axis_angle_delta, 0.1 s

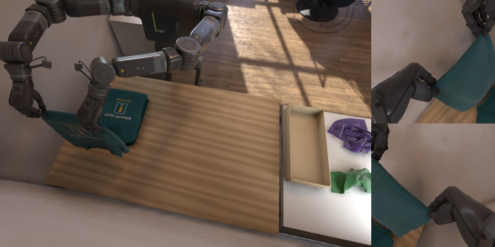R 652 -338 420, 15 3 -99, 97 19 16, 0, tips 16 36 125, 20 52 126, 3 51 126, -13 47 122, -28 49 109. L 647 -122 419, 16 -5 -99, -94 31 -17, 3, tips 17 -33 125, 22 -52 126, 5 -51 127, -13 -47 122, -27 -49 110. Base. Camera 840 287 1070, -39 -11 -92, -24 97 -1

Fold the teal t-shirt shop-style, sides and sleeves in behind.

right position: 0.0 0.0 0.0; gripper: 0.0; thumb: 0.4 3.9 -2.0; index: -0.2 -2.3 -1.1; middle: 0.2 -1.2 -0.7; ring: 0.0 0.1 0.0; little: 0.0 0.0 0.0
left position: 0.0 0.0 0.0; gripper: 0.0; thumb: 0.3 -4.1 -2.0; index: -0.4 2.4 -1.2; middle: 0.0 1.4 -0.8; ring: 0.0 -0.1 0.0; little: 0.0 0.0 0.0
base: 0.0 0.0 0.0
